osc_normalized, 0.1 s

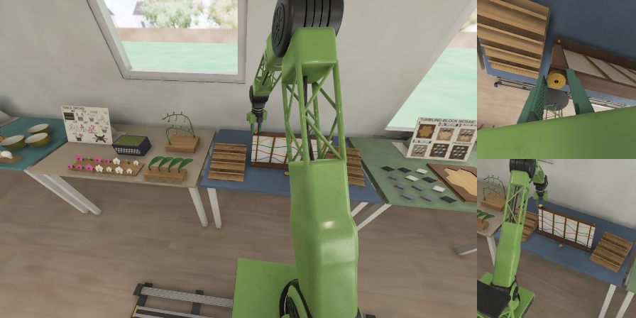R 859 192 1012, 0 0 -100, 51 -86 0, 36. Base. Camera 21 204 1588, 71 8 -70, 11 -99 0

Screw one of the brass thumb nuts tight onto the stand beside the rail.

[0.000, 0.000, 0.000, 0.000, 0.000, 0.117, 0.31, 0.000, 0.000, 0.000]
